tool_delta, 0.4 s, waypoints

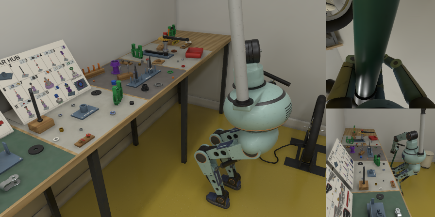R 815 885 1816, 91 -1 41, -36 -48 80, 0, tips 0 -11 141, -1 -3 145, -9 -1 141. Base. Camera 1428, -2 50 87, 100 4 0

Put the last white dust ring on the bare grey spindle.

R483508500501501502540t500522485i462481453m534487469 B500500500
